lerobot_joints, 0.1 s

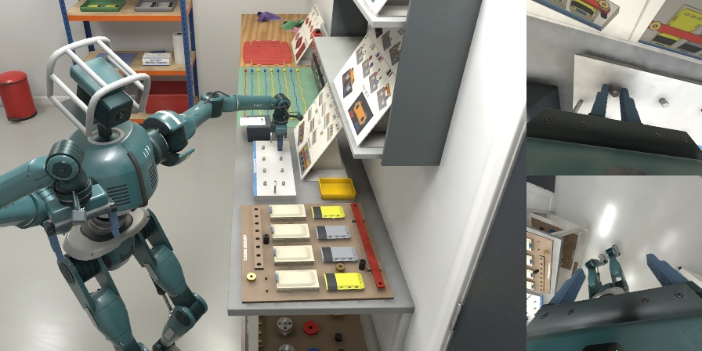R joints 150 58 -111 100 -53 115 -118, 348 -306 402, 0 1 -100, -30 -95 -1, 110. L joints 104 111 -110 54 -90 82 -18, 109 783 39, -1 0 -100, 61 -79 0, 21. Torso joints 394. Base. Camera 1092 -704 1094, -48 67 -56, 81 59 1
{"right_j1.pos": 150.3, "right_j2.pos": 57.9, "right_j3.pos": -111.2, "right_j4.pos": 99.9, "right_j5.pos": -53.2, "right_j6.pos": 114.6, "right_j7.pos": -118.4, "right_grip.pos": 100, "left_j1.pos": 103.6, "left_j2.pos": 110.9, "left_j3.pos": -109.7, "left_j4.pos": 54.0, "left_j5.pos": -90.1, "left_j6.pos": 81.6, "left_j7.pos": -18.1, "left_grip.pos": 19, "t1.pos": 394.3, "forward.pos": 0.0, "left.pos": 0.0, "turn_left.pos": 0.0}

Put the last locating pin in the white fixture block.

{"right_j1.pos": 150.3, "right_j2.pos": 57.8, "right_j3.pos": -111.2, "right_j4.pos": 99.8, "right_j5.pos": -53.2, "right_j6.pos": 114.6, "right_j7.pos": -118.4, "right_grip.pos": 100, "left_j1.pos": 103.2, "left_j2.pos": 111.0, "left_j3.pos": -109.0, "left_j4.pos": 54.4, "left_j5.pos": -90.3, "left_j6.pos": 82.0, "left_j7.pos": -17.9, "left_grip.pos": 20, "t1.pos": 394.2, "forward.pos": -0.2, "left.pos": 0.1, "turn_left.pos": 0.0}
